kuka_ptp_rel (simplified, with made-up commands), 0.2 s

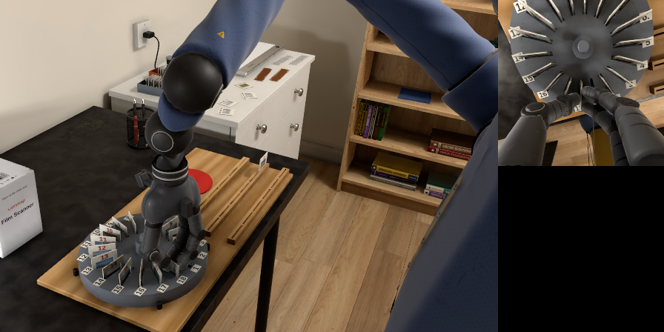R joints 124 -1 -112 113 -57 24 -56, 553 196 72, 0 -2 -100, -17 -98 2, 1, tips 0 -12 176, 15 11 178, -15 11 178. Torso joints 460. Camera 64 755 700, 45 -74 -50, -83 -55 7

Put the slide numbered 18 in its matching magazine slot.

GRIP(7.1)
SET_thumb({thumb_x 0.0, thumb_y -1.6, thumb_z -0.8})
SET_index({index_x 0.0, index_y 1.4, index_z -0.8})
SET_middle({middle_x 0.0, middle_y 1.6, middle_z -0.7})
